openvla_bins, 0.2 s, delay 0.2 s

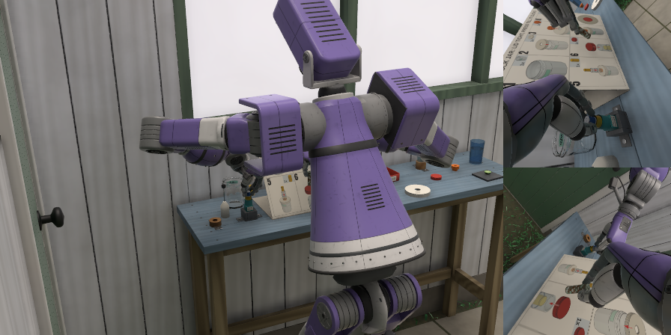R 194 17 1937, -12 70 70, -93 16 -32, 2, tips 15 34 124, 16 58 126, 7 45 62, -10 43 56. L -11 81 1925, -22 75 62, -77 26 -59, 11, tips 16 -33 125, 23 -59 125, 6 -58 126, -10 -43 56. Base. Camera 863, -3 -93 -36

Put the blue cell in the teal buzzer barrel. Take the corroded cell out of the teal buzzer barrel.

128 128 128 128 128 128 0 128 128 128 128 128 128 128 128 128 128 128 128 128 121 125 126 112 116 70 128 129 128 128 126 128 128 126 128 128 128 131 128 128 128
